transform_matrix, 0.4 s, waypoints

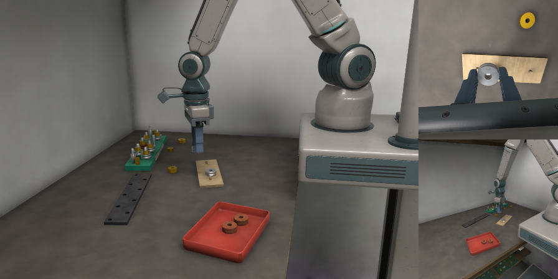R 444 102 902, 0 0 -100, 45 -89 0, 31. Base. Camera 170 1090 1252, 23 -92 -31, -97 -23 -3
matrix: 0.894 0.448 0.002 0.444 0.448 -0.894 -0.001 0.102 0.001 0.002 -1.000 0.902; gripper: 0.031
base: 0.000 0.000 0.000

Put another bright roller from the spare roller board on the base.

matrix: 0.948 0.317 0.000 0.556 0.317 -0.948 -0.008 -0.008 -0.002 0.007 -1.000 0.911; gripper: 0.026
